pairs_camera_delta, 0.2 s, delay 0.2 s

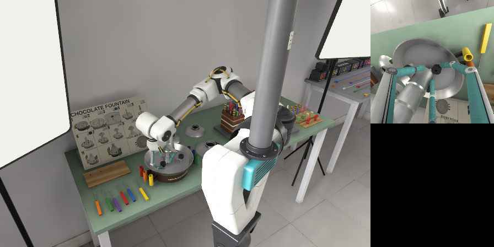R -100 177 1251, 15 60 78, -99 5 15, 47, tips 0 -29 199, 31 12 200, -24 14 199. Base. Camera 907, 1 -85 -52

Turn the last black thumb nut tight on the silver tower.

position x=+0 y=+7 z=-11 rotation rx=-2.1 ry=-8.5 rz=-11.4 grip=-4 thumb thumb_x=+0 thumb_y=+0 thumb_z=+0 index index_x=-8 index_y=+2 index_z=-1 middle middle_x=+0 middle_y=+0 middle_z=+0
